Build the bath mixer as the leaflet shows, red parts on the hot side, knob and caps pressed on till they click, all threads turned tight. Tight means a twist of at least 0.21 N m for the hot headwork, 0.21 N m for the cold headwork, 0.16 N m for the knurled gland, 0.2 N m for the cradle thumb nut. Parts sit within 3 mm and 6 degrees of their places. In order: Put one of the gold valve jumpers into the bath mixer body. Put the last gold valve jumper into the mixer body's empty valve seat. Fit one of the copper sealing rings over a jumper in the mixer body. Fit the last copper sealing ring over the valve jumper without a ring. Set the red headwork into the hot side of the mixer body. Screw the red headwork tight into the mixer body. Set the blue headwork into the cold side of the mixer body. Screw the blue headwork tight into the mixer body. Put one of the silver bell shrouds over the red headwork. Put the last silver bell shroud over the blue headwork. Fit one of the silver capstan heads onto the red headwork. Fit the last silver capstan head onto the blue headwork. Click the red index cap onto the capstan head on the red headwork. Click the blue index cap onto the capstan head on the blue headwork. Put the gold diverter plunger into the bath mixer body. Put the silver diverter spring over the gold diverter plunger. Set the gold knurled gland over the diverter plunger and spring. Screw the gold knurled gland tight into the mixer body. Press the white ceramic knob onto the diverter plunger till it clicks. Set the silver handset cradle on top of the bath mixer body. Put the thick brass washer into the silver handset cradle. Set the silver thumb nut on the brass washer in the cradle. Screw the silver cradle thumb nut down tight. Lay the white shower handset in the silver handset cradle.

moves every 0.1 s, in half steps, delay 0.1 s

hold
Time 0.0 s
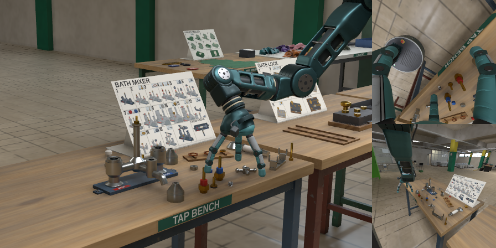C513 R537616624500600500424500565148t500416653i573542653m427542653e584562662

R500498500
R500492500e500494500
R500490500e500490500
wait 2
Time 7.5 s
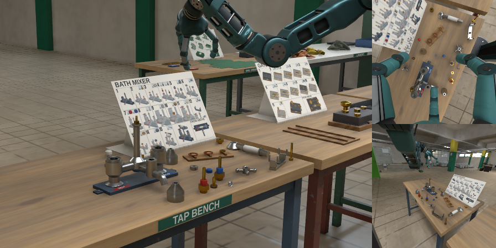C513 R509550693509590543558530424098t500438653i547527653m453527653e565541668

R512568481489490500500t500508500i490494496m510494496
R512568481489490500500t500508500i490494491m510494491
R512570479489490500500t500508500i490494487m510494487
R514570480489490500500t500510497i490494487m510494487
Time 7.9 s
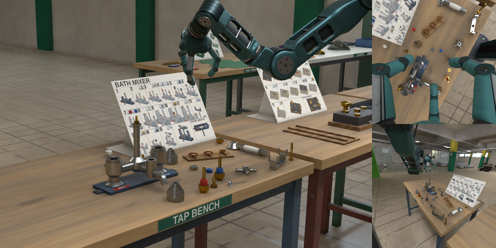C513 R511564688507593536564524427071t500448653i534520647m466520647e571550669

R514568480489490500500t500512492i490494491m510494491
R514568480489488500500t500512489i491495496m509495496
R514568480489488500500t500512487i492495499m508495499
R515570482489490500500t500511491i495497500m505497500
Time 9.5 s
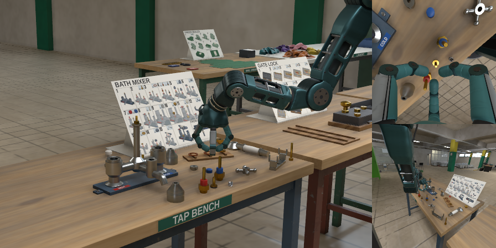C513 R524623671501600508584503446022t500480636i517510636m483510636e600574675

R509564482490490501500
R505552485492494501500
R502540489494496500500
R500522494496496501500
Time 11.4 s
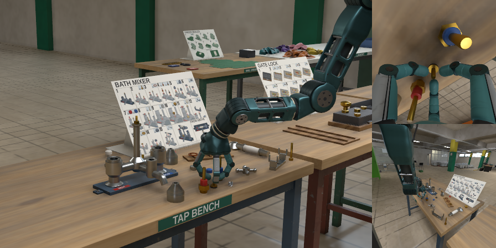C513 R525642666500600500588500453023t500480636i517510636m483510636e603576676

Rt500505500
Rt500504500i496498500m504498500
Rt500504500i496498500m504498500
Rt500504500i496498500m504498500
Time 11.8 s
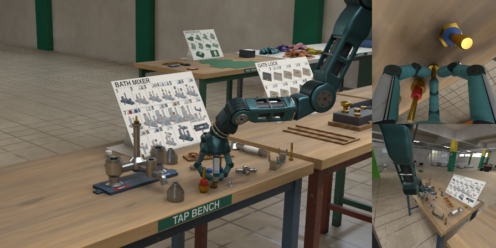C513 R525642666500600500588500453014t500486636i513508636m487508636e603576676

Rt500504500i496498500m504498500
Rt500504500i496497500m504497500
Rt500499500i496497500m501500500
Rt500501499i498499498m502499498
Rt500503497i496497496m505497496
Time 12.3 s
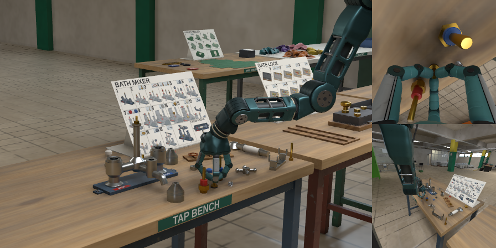C513 R525642666500600500588500453006t500489637i510506637m490506637e603576676

hold
Rm505497496
hold
hold
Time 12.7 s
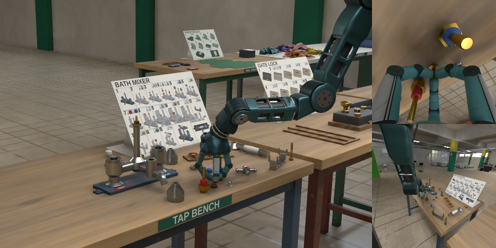C513 R525642666500600500588500453005t500489636i509505636m490506636e603576676

R504480501
R511460502m504497497
R539450508
R566450513i496497497
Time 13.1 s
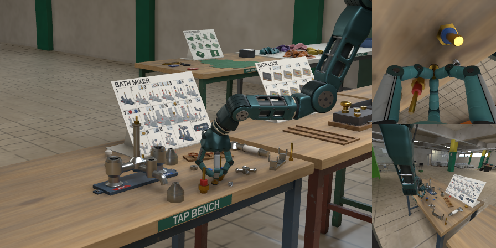C513 R526638667500600500588500453005t500489636i509505636m490506636e605577677

R586450516t500504497i495497496m505496496
R593448518m506496495
R595448517
R591450517499502498500
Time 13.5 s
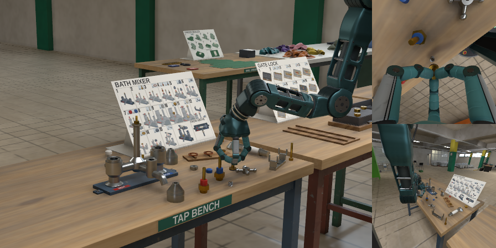C513 R542627670499600500588501453005t500490636i509505636m490506636e620581681

R577456515m506496496
R560466513
R534482507
hold
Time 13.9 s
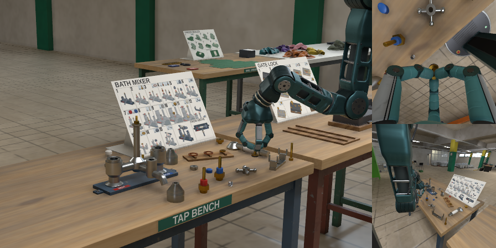C513 R558618673499600500588500452005t500490636i509505636m490505636e633583685

hold
R498500501
hold
B498500505
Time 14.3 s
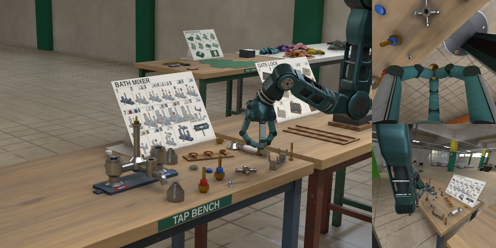C513 R560617673500600500588500452005t500490636i509505636m490505636e633583685

B495500515
B491500527
B488500537
R502500495 B484499547
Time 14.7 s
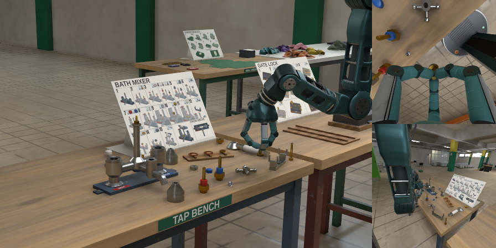C513 R561617669500600500589500455005t500490636i509505636m490505636e634583683

B481499556
B478499564
B476498569
R502498499 B474498576
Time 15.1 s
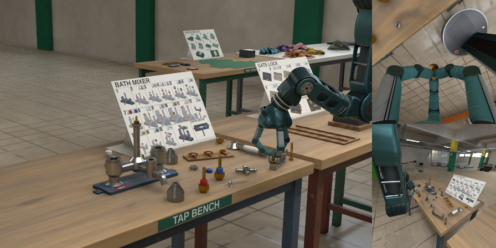C513 R569618650500600500595500470005t500490636i509505636m490505636e639583676

B473498579
B472498581
R500500500t500504498i495496496m506495496 B472498582
Ri495496496m506495496 B472498582
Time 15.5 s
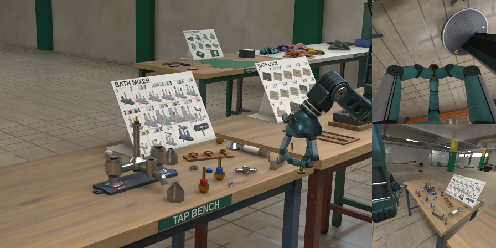C513 R586617625500600500600500492005t500490636i509505636m490505636e648583667

Ri495496496m506495496 B473498580
Ri495496496m506495496 B474498576
Ri495496496m506495495 B475498571
Ri495496496m506495495 B477498565
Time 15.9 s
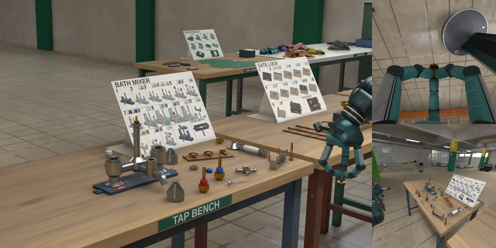C513 R609617605500600500599500516005t500490636i509505636m491505636e659583659

Ri495496496m506495495 B480499557
R499500503i495496496m506495495 B484499548
Ri495496496m505495495 B487499539
Ri495496496m505495495 B490499530
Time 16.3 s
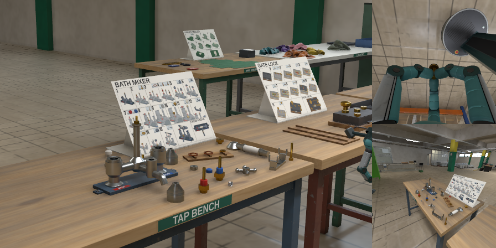C513 R628617594500600500595500532005t500490636i509505636m491505636e669583656

Ri495496496m505495495 B493499518
R498500501i495496496m505495496 B498499508
Ri495496496m506495496 B504500502
R496500501i495496496m505495496 B513500502
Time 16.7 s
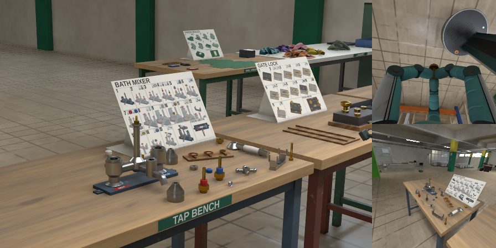C513 R636617591500600500593500538005t500490636i509505636m490505636e672583655

Ri495496496m506495495 B522500505
Ri495496496m506495495 B532500508
Ri495496496m506495495 B540500512
Ri495496496m505495495 B548500513
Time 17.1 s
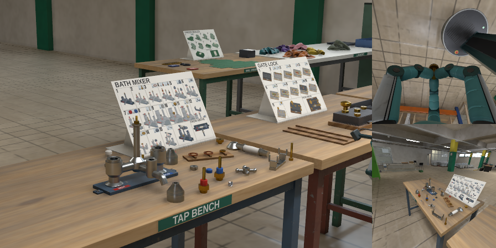C513 R628617589500600500592500539005t500490636i509505636m491505636e664583654

Ri495496496m505495495 B554501514
Ri495496496m505495495 B560501514
Ri495496496m505495496 B565501514
Ri495496496m505495496 B569501514
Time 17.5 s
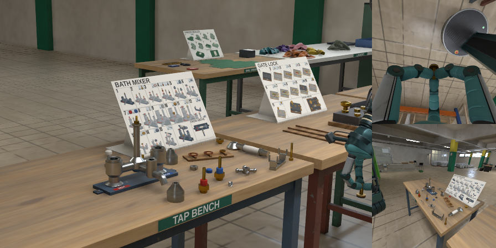C513 R609617582500600500591500542005t500490636i509505636m490506636e643583648

Ri495496496m505495496 B571501516
Ri495496496m505495496 B572501515
Ri495496496m505495496 B573501515
Ri495496496m505495496 B571501515
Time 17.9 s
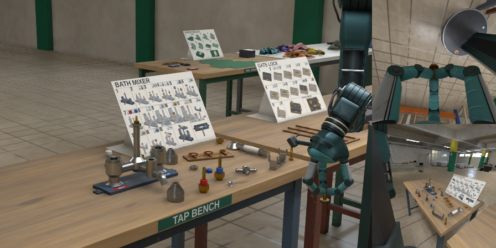C513 R583617573500600500589500546005t500490636i509505636m490506636e614583640

Ri495496496m505494495 B568501515
Ri495496496m505494495 B564501513
Ri495496496m505494495 B560501512
Ri495496496m505494495 B554501511
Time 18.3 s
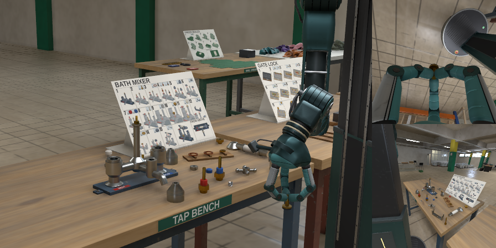C513 R559618562500600500587500550005t500490636i509505636m490506636e587583631

Ri495496496m505494495 B547501509
Ri495496496m505494495 B539500507
Ri495496496m505494495 B530500505
Ri495496496m505494495 B521500504
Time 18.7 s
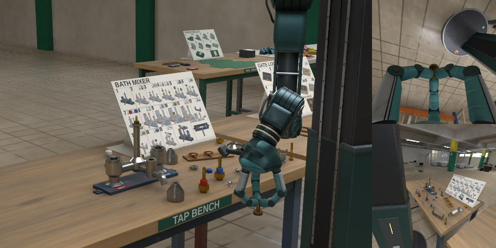C513 R541618554501600500585499552005t500490636i509505636m490506636e568583624

Ri495496496m505494495 B512500503
Ri495496496m505494495 B504500499
Ri495496496m505494495 B500500492
Ri495496496m505494495 B500500483
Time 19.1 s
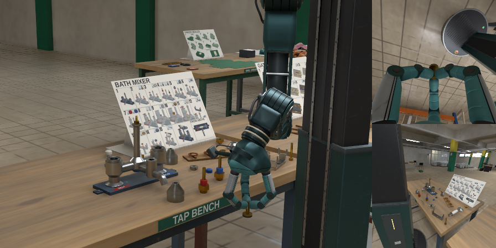C513 R537618551501600500585499553005t500490636i509505636m490506636e563583622

Ri495496496m505494495 B501500473
Ri495496496m505494495 B501500465
Ri495496496m505494495 B502500457
R498500501i495496496m505494495 B502500449
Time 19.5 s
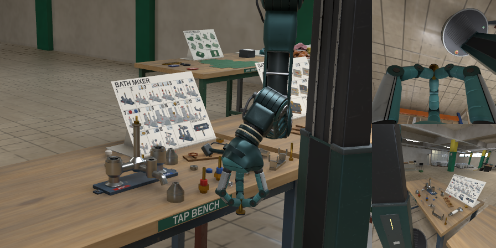C513 R532617555500600500588500547005t500490636i509505636m490506636e562583623

Ri495496496m505494495 B502500442
Ri495496496m505494495 B502500436
Ri495496496m505494495 B503500431
R498500501i495496496m505494495 B503500425
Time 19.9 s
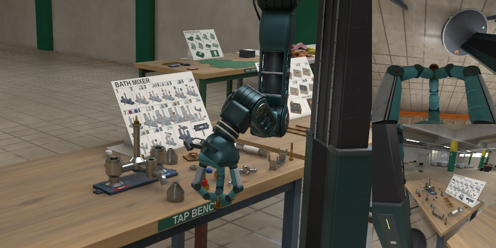C513 R519617564500600500595500532005t500490636i509505636m490506636e560583626

Ri495496496m505494495 B503500421
Ri495496496m505494495 B503500418
Ri495496496m505494495 B503500416
Ri495496496m505494495 B504500414
